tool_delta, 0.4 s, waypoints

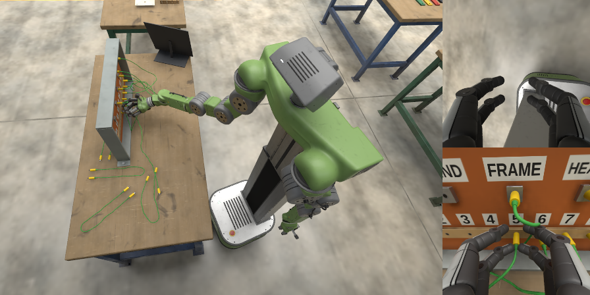R -476 1167 894, -93 32 -17, -18 0 98, 23, tips 18 -20 146, 18 19 147, -18 10 143, -18 -11 144. L 559 1541 300, 30 96 0, -88 27 -39, 40, tips 18 28 147, 18 -28 147, -18 -28 147, -18 28 147. Base. Camera 2112, 7 87 49, 100 -8 0

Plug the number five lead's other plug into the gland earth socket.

R499500495500500500511t500494500i500506500m500516502r500485503 L500500500500500500501t500500500i500500500m500500500r500500500
